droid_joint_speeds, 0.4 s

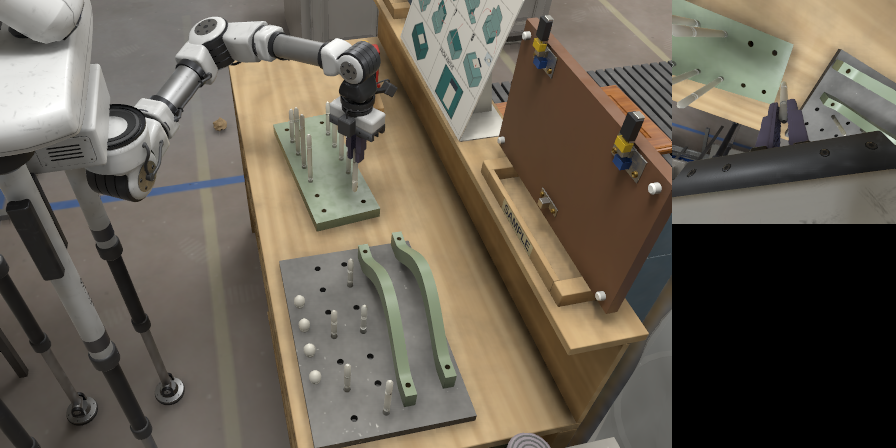R joints -59 102 78 105 75 99 93, 711 40 214, 0 0 -100, 62 -78 0, 11. Torso joints 631. Camera 448 -966 1079, 15 68 -72, 98 -21 0

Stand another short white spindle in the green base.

[-0.19, -0.15, 0.14, -0.24, 0.21, -0.05, 0.48, 1.00, 0.000]
